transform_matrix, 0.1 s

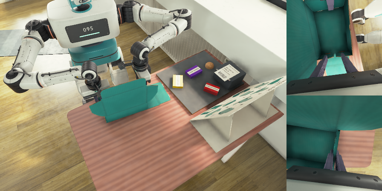R 423 -44 767, 3 0 -100, 4 -100 0, 9. L 430 174 814, 2 -1 -100, -100 -3 -2, 58. Base. Camera 1029 -5 1608, -57 18 -80, 33 94 -3
right matrix: 0.999 0.040 0.034 0.423 0.040 -0.999 -0.002 -0.044 0.034 0.003 -0.999 0.767; gripper: 0.009
left matrix: 0.034 -0.999 0.019 0.430 -0.999 -0.034 -0.005 0.174 0.006 -0.019 -1.000 0.814; gripper: 0.058
base: 0.000 0.000 0.000

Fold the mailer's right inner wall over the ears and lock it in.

right matrix: 0.999 0.040 0.028 0.424 0.041 -0.999 -0.003 -0.036 0.028 0.004 -1.000 0.765; gripper: 0.006
left matrix: 0.036 -0.999 -0.002 0.428 -0.999 -0.036 0.003 0.177 -0.003 0.002 -1.000 0.804; gripper: 0.060
